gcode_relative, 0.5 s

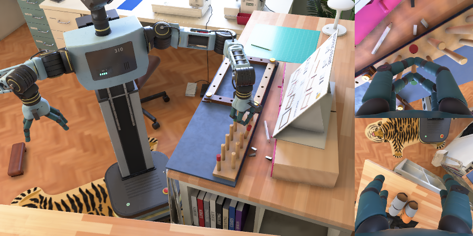R 401 -300 1218, 0 0 -100, 0 100 0, 112, tips 19 -66 131, 19 66 131, -19 66 131, -19 -66 131. L 484 421 1037, 0 0 -100, 30 -95 0, 0, tips 19 6 128, 19 -5 127, -19 -6 128, -19 5 127. Base. Camera 1396 -96 2049, -70 19 -69, 34 94 -9

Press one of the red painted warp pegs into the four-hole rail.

T2 G91 G1 X-3.8 Y3.2 Z59.2 A0.0 B0.0 C0.0 S6.0
T2 M100 (thumb) 0.0 18.1 10.5
T2 M100 (index) 0.0 -27.0 16.5
T2 M100 (middle) 0.0 -26.1 16.1
T2 M100 (ring) 0.0 26.6 16.7
